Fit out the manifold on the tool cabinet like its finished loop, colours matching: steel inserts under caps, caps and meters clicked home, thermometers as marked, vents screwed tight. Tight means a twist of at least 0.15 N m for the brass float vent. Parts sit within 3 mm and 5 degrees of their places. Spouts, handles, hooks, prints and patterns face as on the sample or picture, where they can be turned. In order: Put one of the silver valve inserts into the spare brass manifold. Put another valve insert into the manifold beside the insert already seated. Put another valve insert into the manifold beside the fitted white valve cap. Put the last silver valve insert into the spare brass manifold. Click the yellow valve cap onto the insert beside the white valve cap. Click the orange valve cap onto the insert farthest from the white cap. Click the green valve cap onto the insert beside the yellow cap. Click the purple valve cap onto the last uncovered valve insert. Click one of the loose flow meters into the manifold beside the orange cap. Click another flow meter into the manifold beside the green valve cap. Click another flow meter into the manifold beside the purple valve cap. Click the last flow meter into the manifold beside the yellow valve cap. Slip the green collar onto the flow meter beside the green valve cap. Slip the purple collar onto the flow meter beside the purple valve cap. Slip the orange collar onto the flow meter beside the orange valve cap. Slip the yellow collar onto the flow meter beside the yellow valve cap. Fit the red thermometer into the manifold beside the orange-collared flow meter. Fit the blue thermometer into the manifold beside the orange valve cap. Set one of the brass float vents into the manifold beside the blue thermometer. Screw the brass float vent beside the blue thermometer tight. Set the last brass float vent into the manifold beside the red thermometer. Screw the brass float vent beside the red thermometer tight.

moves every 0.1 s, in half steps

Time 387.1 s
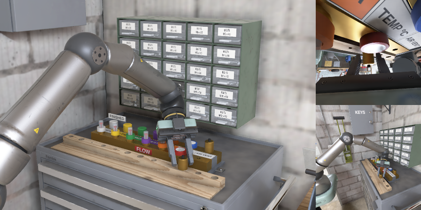C516 R517615500513568428598500518037e457534480

R495478522504502498500
R495472527511506496500
R496474520516510493500
R498480512520514491500
R500488503523518491500
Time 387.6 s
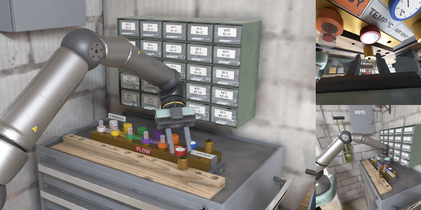C516 R515608505512575435599494510037e456531478

R503492497528518492500
R501494493529520490500
R501494493529522490500
R501494493528522492504
R502494491528522495500
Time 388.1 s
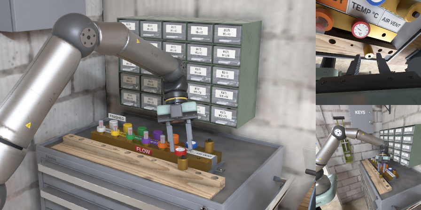C516 R516606504508589455598485488041e454522468

R501494493528522495500
R502494494527522496500
R502494494525524498500
R501496493527524499500
R501496493527524499500
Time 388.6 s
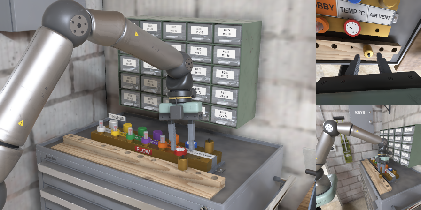C516 R516605502504597478592488463041e451515458

R501494493526524500500
R502498494524522502500
R502500494520518501500
R501504496514514502500
R500508497510510500500
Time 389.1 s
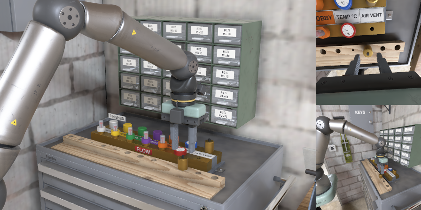C516 R516605501501600497583498444041e450511451

R501508498506506502500
R500502500
hold
hold
hold
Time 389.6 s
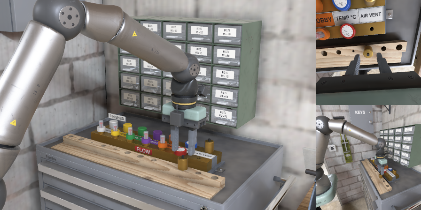C516 R516605500500600500582500442041e450511450

R500510500
R499520502501498498500
R499530502
R499532502
R502530501
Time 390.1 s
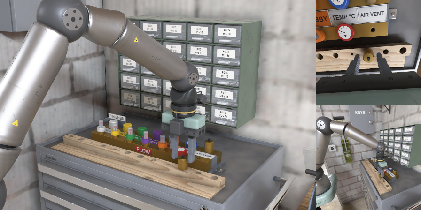C516 R516612501500600501582500443041e452512451

R500524500
R500516500
R500510500
R500506500
hold
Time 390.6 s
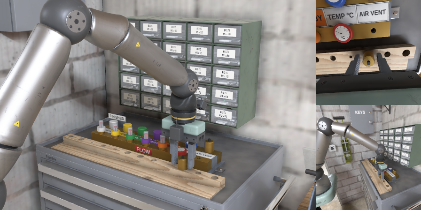C516 R516616501500600501582500443041e453513452

hold
R500500500500500500496
hold
R500500500500500500496
hold
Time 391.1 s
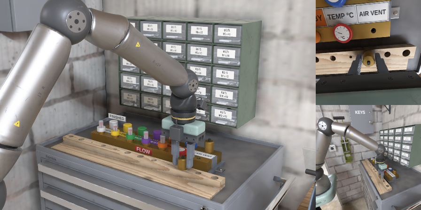C516 R516616501500600501582500443033e453513452

R500498500500500500496
hold
R500500500500500500496
hold
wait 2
R500488500500500500496
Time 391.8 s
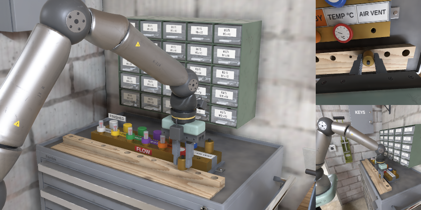C516 R516615501500600501582500443027e453513452

R503474503
R517466514
R532470527
R546480538
R551490542
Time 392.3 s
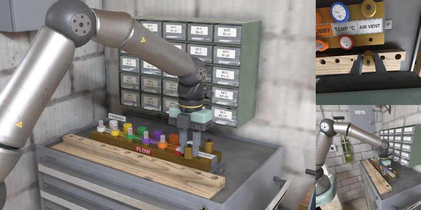C516 R523608506500600500582500443027e456516455

R540502533
R525508520500494500500
R511504509498458499500
R503502503498422499500
R500498500501406498500
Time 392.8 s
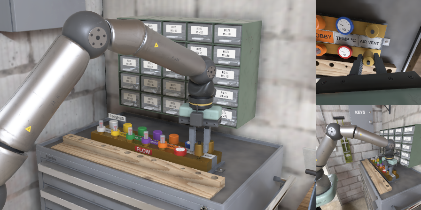C516 R529609511500600499596500471027e462521458

R500498500500402500500
R500500500500402500500
R500500500500402500500
R500498497500402500500
R500500500500402500500
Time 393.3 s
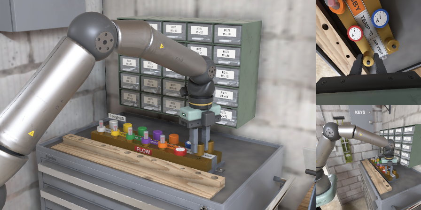C516 R529609511500600500581500559027e466522452

R500500500500402500500
R500500500500402500500
R500500500500402500500
R500500500500402500500
R500498500500402500500
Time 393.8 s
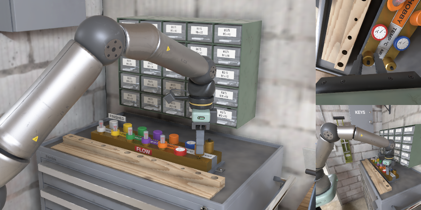C516 R529609511500600500500500600027e471523447

R500498500500410500500
R500500500500444500500
R500500500500480500500
hold
hold
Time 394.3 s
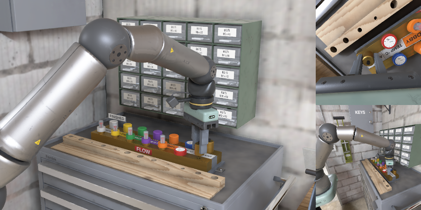C516 R529609511500600500457500590027e473524445

R497502500
R497506500
R499508502
R500508500
R500506500
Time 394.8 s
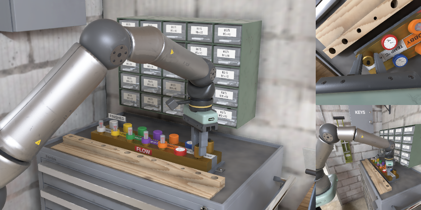C516 R529611511500600500458500591027e473524445

R500504500
hold
R500502500
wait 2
R500502500500544500504
R500502500500588500500
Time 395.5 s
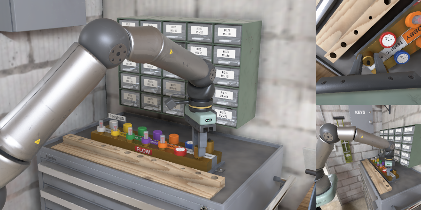C516 R528611511500600500479500598027e472524446

R500502500500602500500
R500502500500604500500
R500502500500604500500
R500502500500604500500
R500502500500604500500
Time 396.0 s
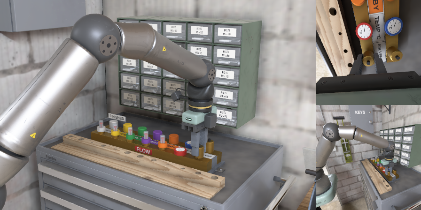C516 R529611511500600500570500571027e468522452

R500502500500604500500
R500502500500604500500
R500502500501604498500
R500502500501604498500
R500502500500604500500
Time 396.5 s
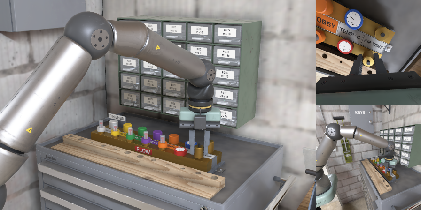C516 R529611511500600500600500490027e463522457

R500502500500604500500
R498502499501604498500
R498502499501604498500
R498502499500604500500
R498502499500604500500
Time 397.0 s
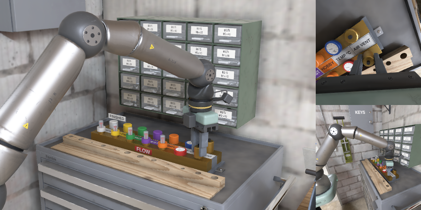C516 R529611511500600500538500407027e459522463

R498502499500604500500
R498502499500604500500
R498502499500604500500
R498502499501604498500
R498502499501604498500
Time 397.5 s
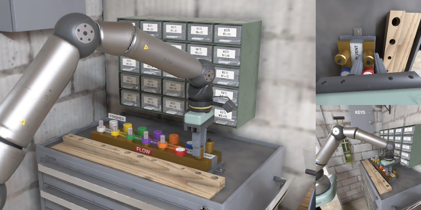C516 R529611511500600500443500418027e455523468

R498502499500604500500
R500502500500604500500
R500502500501604498500
R500502500501604498500
R500502500501604498500
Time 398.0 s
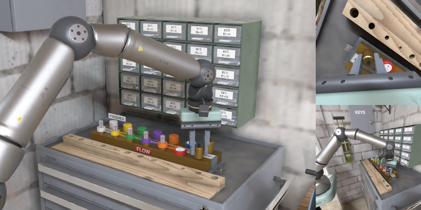C516 R529611511500600500400500502027e451525474

R500502500501598498500
R500502500501560498500
R500502500501520498500
hold
hold
R500502500500500500510
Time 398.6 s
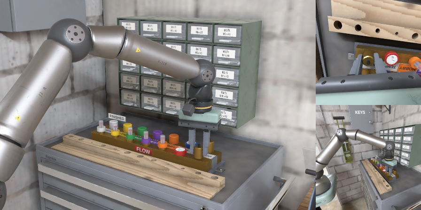C516 R529611511500600500408500538027e449526477

hold
hold
hold
R500500500501474498500
R500500500500430500500
